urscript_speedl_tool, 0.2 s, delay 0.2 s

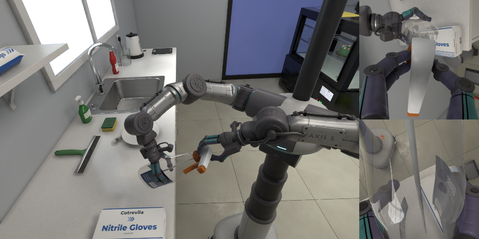R -58 476 381, 40 87 -30, -36 -16 -92, 39, tips 0 -26 95, 8 23 97, -8 25 97. L 47 368 357, -74 64 20, 60 76 -24, 17, tips 0 14 96, 8 -14 97, -8 -14 97. Camera 698, -3 59 81, 100 5 0

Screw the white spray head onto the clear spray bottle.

speedl(in_tool([0.011, -0.032, -0.002, 0.51, 0.01, -0.10]), a=5) # right
rq_move(181) # right
set_thumb([0.000, 0.000, 0.000]) # right
set_index([0.000, 0.000, 0.000]) # right
set_middle([0.000, 0.000, 0.000]) # right
speedl(in_tool([0.027, -0.011, -0.013, -0.02, -0.03, 1.96]), a=5) # left
rq_move(248) # left
set_thumb([0.000, 0.000, 0.000]) # left
set_index([0.000, 0.000, 0.000]) # left
set_middle([0.000, 0.000, 0.000]) # left
